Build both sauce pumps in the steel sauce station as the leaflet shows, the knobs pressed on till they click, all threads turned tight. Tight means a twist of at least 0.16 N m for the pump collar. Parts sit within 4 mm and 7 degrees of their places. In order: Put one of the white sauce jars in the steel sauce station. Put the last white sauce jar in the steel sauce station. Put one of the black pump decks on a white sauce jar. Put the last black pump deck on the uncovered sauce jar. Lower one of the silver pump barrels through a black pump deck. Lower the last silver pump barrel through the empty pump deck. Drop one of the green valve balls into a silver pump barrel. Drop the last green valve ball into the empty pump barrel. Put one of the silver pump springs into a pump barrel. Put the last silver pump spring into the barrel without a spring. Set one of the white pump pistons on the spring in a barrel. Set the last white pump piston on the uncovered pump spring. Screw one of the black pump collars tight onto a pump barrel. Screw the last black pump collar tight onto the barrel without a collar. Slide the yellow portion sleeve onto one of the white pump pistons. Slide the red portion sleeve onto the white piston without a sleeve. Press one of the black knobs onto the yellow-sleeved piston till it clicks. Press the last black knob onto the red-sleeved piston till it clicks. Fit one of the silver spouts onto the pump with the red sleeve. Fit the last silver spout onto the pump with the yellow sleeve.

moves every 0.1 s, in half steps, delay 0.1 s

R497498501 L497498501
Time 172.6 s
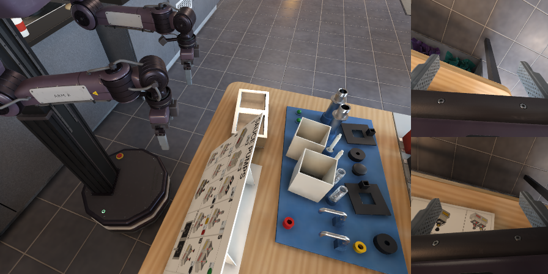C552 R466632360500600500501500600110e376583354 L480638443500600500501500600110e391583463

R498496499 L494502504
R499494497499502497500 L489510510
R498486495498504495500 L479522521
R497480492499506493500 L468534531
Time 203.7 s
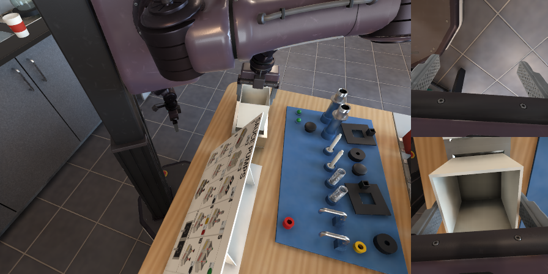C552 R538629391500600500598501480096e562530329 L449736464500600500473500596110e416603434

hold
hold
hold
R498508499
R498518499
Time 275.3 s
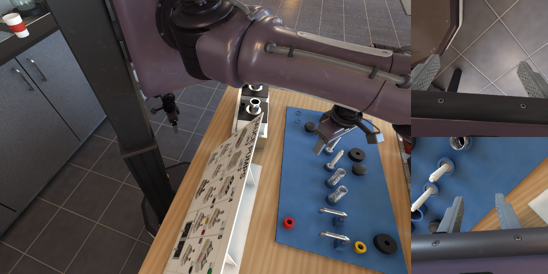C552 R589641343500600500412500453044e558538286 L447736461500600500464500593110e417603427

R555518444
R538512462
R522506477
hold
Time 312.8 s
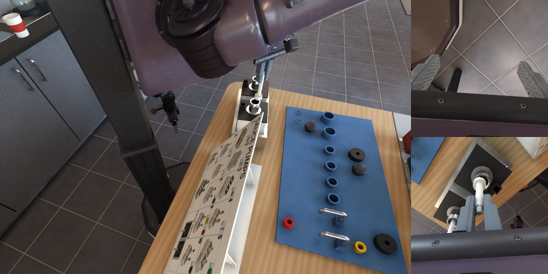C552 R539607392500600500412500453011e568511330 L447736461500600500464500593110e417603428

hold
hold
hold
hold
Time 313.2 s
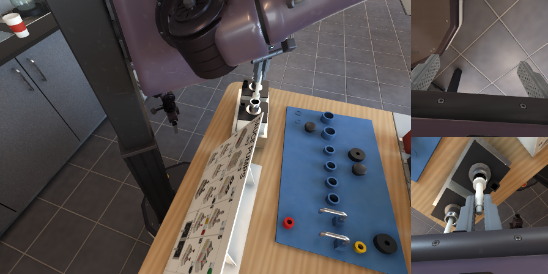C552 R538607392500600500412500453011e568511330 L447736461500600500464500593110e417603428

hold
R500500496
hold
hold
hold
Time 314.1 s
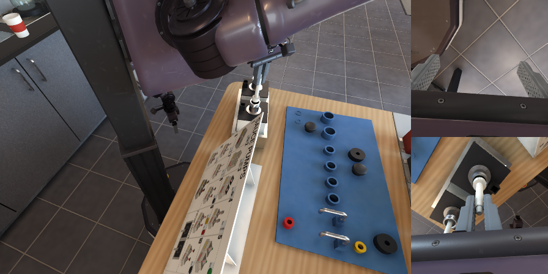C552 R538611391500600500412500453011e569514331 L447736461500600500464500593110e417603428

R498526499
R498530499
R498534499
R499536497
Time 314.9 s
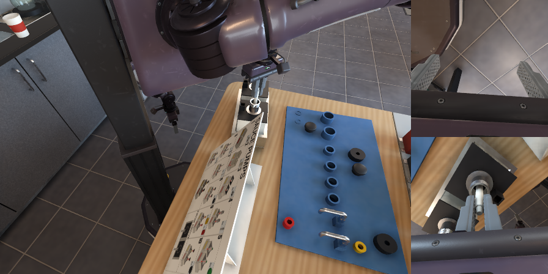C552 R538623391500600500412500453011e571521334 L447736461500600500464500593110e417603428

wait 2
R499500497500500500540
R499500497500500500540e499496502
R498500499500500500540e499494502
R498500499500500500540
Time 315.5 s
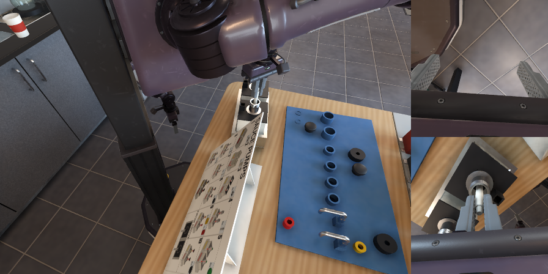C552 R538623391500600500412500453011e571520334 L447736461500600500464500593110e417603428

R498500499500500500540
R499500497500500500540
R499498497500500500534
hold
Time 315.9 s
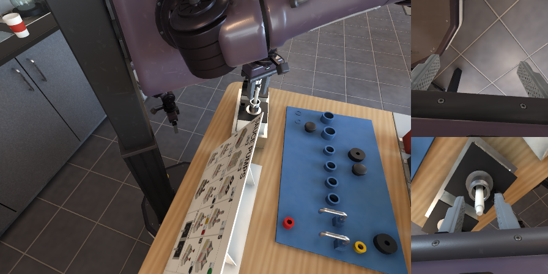C552 R538623391500600500412500453055e571520335 L447736461500600500464500593110e417603428

hold
hold
R503500495500496500500
R510504487500492500500
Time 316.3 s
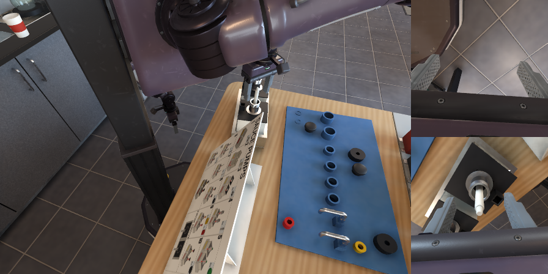C552 R538623391500600500412500453068e571520335 L447736461500600500464500593110e417603428

R527510475500482500500
R548518459501468498500
R568526446503454499500
R583536437502444501500
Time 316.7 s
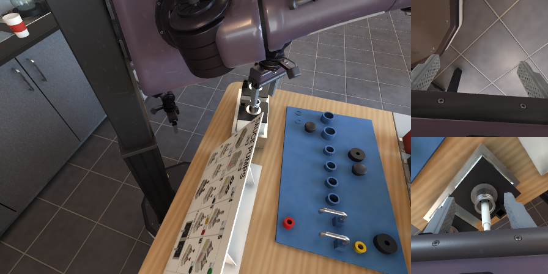C552 R547626385500600500422500437068e571521323 L447736461500600500464500593110e417603428

R593542438500436500500e491532425
R598544442498434499500e492552428
R601544446498434499500e491556438
R603544451501434498500e492546461
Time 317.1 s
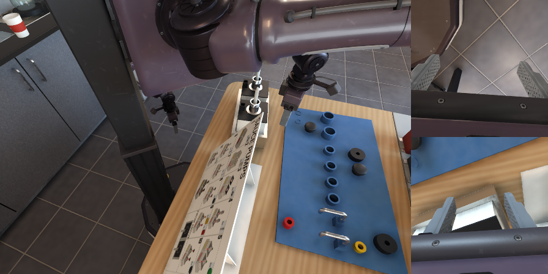C552 R568636372499600500460499409068e569531307 L447736461500600500464500593110e417603427

R604546458501434498500e497536483
R605546465501434498500
R608544471501436498500
R612542478501434498500e515526538
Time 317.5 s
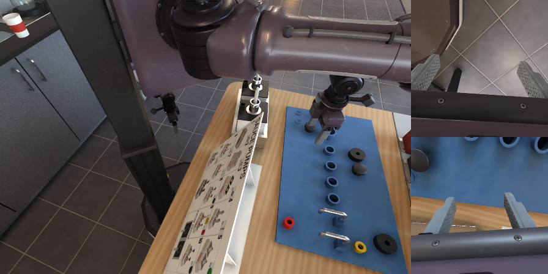C552 R592646364499600500508500400068e570537307 L447736461500600500464500593110e416603427

R612544482501434498500e517532548
R613544489501436498500e519544562
R606540495499440497500e515552571
R589534500501448498500e513550577
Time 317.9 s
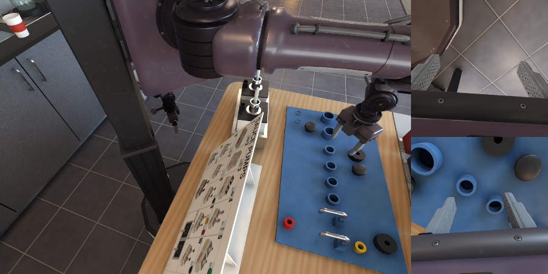C552 R617656360499600500553500415068e573546320 L447736461500600500464500593110e417603428

R566524505501460498500e505542569
R544514505501474498500e501534554
R522506504501486498500e500524533
hold
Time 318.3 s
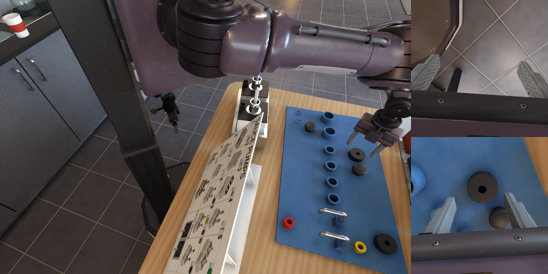C552 R630661360499600500573501431068e573552330 L447736461500600500464500593110e417603427

R499498502
hold
hold
hold
hold
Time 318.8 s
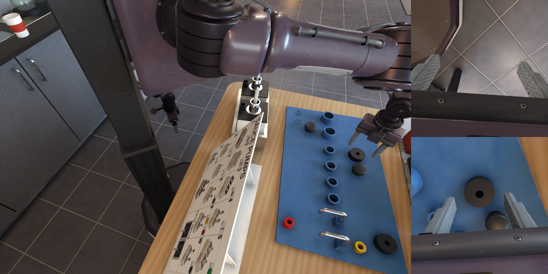C552 R631661361500600500574500433068e573553331 L447736461500600500464500593110e417603428

R496498500
R496498500
hold
hold
R496512498
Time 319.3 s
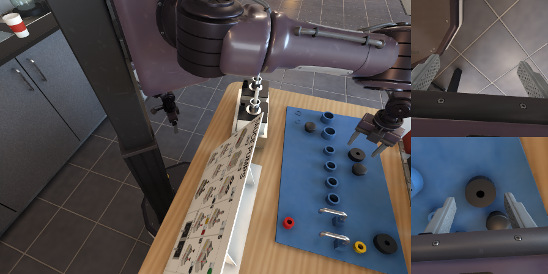C552 R631661361500600500574500433068e573553331 L447736461500600500464500593110e417603428

R496526498
R496534498
R499536497
R498530499
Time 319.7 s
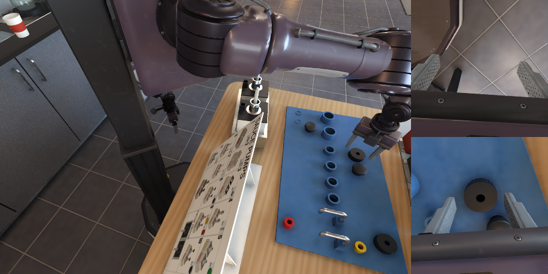C552 R631666361500600500574500433068e573557333 L447736461500600500464500593110e417603428

R496520498
R496508498
hold
hold
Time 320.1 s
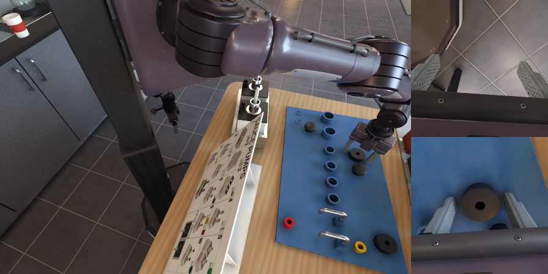C552 R631672360500600500574500433068e572561336 L447736461500600500464500593110e417603428

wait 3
R499496497
hold
R498498499
hold
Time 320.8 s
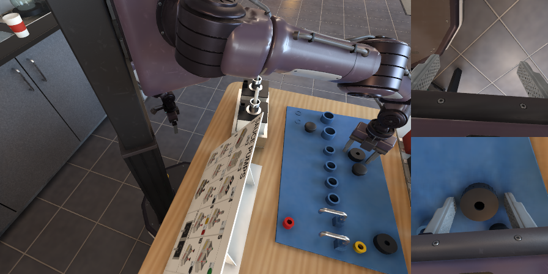C552 R631671360500600500574500433068e572560335 L447736461500600500464500593110e417603428

hold
R498498499500500500460
R498498499500500500460
R496498498500500500460
R496498500500500500460
R498498499500500500460
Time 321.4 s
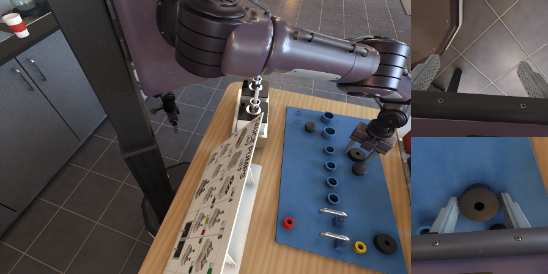C552 R631671360500600500574500433049e572561336 L447736461500600500464500593110e417603428

R498498499500500500490
R498494499500500500490
R496486500500500500490
R496474500
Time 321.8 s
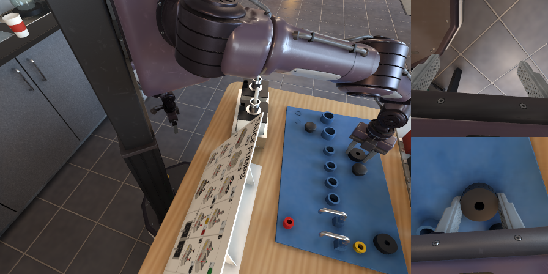C552 R631671360500600500574500433048e572560335 L447736461500600500464500593110e417603428

R496460500
R489446506500494500500
R474432517500484500500
R454426532500472500500
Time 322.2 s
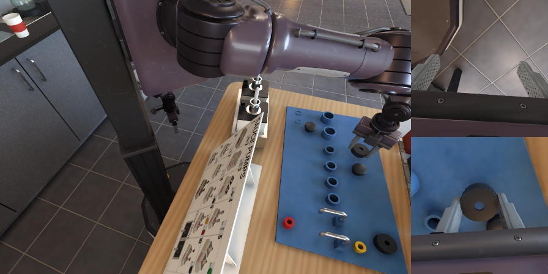C552 R630663361500600500575500434048e573554331 L447736461500600500464500593110e417603428

R434424546499460502500
R419424559499450502500
R409424568499442502500
R402424571499438502500
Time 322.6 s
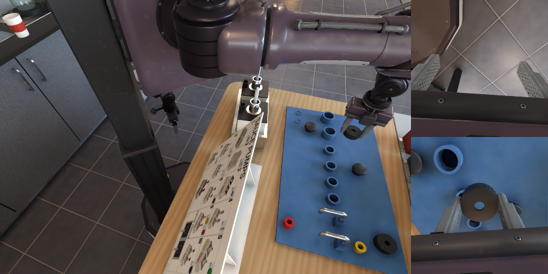C552 R615645372500600500593500464048e573537322 L447736461500600500464500593110e417603428

R402426571500438500500
R402426571499438502500
R402426571499438502500
R402426573499438502500
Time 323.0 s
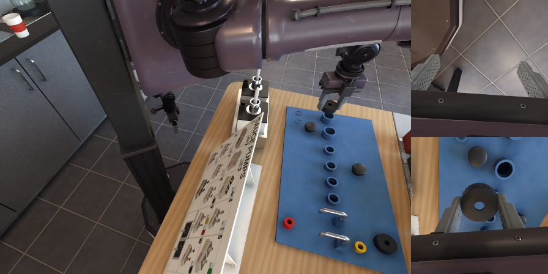C552 R596631386501600500600499504048e573529323 L447736461500600500464500593110e417603428

R400428572499438502500e490448549
R401436570499438502500
R402448571501438503500
R402462571501438503500
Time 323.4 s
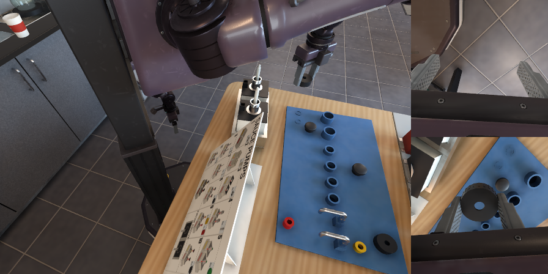C552 R572614403500600500584500555048e570516336 L447736461500600500464500593110e417603428

R405478570500438500500
R412490565500444500500
R423498555502452501500
R442498539502464501500
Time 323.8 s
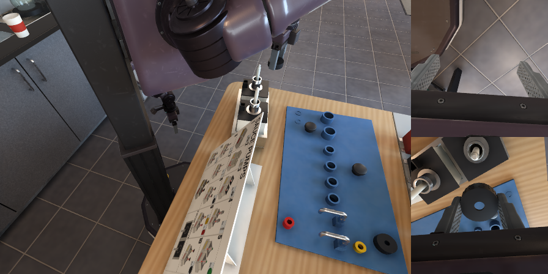C552 R552610418500600499552500586048e566513352 L447736461500600500464500593110e417603428

R463498522500476500500
R480498510500488500500
R492500503502496501500
hold
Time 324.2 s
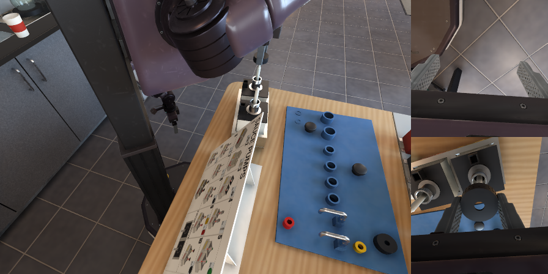C552 R545610423500600500538500593048e564512357 L447736461500600500464500593110e417603428

hold
hold
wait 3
R500500496
hold
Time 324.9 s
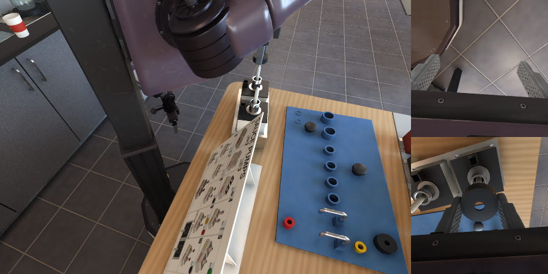C552 R545610423500600500538500593048e564513357 L447736461500600500464500593110e417603428

hold
hold
R498508495
R499518493
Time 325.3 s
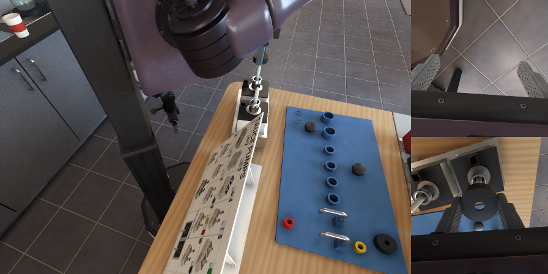C552 R545611422500600500538500593048e564513357 L447736461500600500464500593110e417603428

R500522496
R499522497
R499524497
R499530497
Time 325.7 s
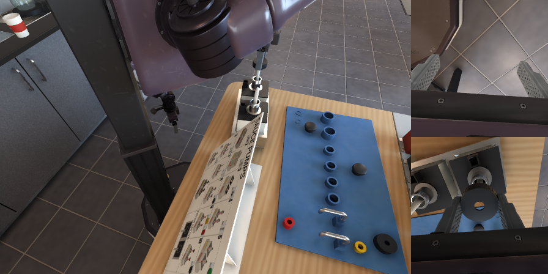C552 R545616422500600500538500593048e565516358 L447736461500600500464500593110e417603428

R499538497
R499544497
R499542497
R497536496
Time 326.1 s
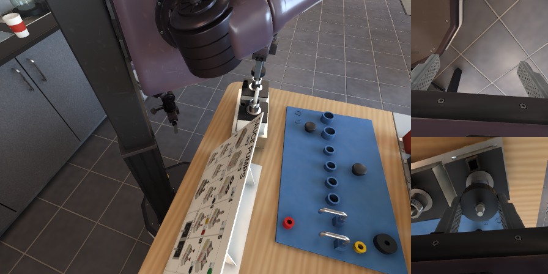C552 R545624422500600500538500593048e566520359 L447736461500600500464500593110e417603428

R499526497
R499518497
R499508497
hold
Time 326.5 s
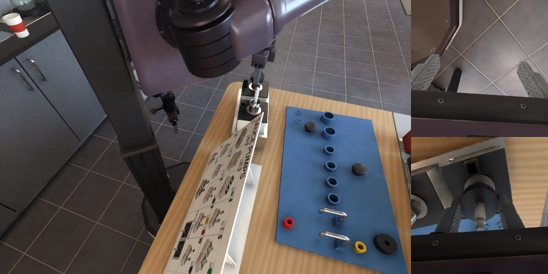C552 R545630422500600500538500593048e566524361 L447736461500600500464500593110e417603428

hold
R499498497500528500500
R499498497500562500500
R499498497500590500500e507522494
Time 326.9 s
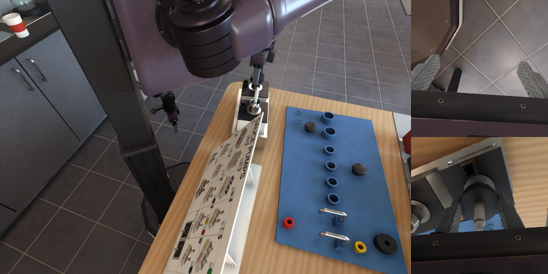C552 R545630422500600500551500586048e566525361 L447736461500600500464500593110e417603428

R499498497500606500500
R499498497500614500500
R499498497500616500500e505522494
R499498497500616500500e499504502
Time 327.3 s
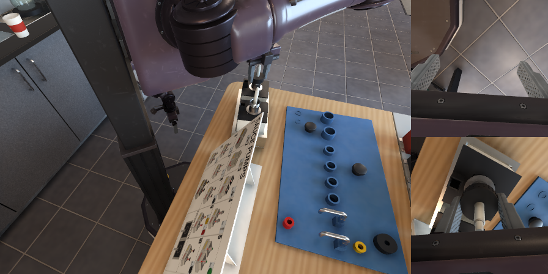C552 R545630422499600500599501512048e569532359 L447736461500600500464500593110e417603427

R499498497501616498500e498500504
R499498497499616497500e498498504
R499498497500618500500e499502502
R499498497500618500500e499500502
